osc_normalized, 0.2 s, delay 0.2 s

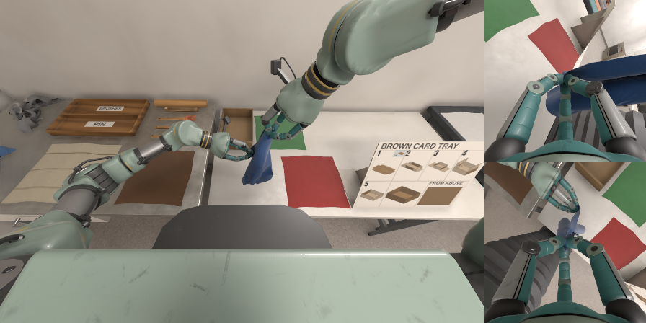R 390 -80 1185, 17 34 -93, 16 -94 -31, 1, tips 0 -9 146, 5 5 147, -8 3 147. L 458 -24 995, -1 -89 -45, -8 -44 89, 0, tips 0 6 148, 8 -5 149, -5 -3 149. Base. Head 0 57. Camera 96 0 1495, 54 0 -84, 0 -100 0

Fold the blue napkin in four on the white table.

[-0.007, -0.016, -0.025, 0.000, -0.033, 0.125, 0.93, 0.000, 0.000, 0.000, 0.000, 0.000, 0.000, 0.000, 0.000, 0.000, -0.032, 0.058, 0.043, 0.041, 0.002, 0.000, 0.79, 0.000, 0.000, 0.000, 0.000, 0.000, 0.000, 0.000, 0.000, 0.000, 0.000, 0.000, 0.000, 0.000, 0.000]
